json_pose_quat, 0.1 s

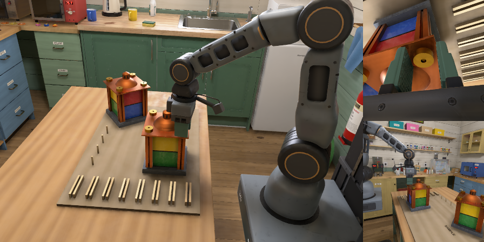R 364 -142 176, 0 0 -100, 16 99 0, 34. Base. Camera 363 598 649, 1 -86 -52, -100 -4 5
{"arm": {"position": [0.364, -0.142, 0.176], "rotation": [0.001, 0.081, 0.997, -0.001], "gripper": 0.034}, "base": [0.000, 0.000, 0.000]}

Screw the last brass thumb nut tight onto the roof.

{"arm": {"rotation": [0.001, 0.080, 0.997, -0.001], "gripper": 0.039}}
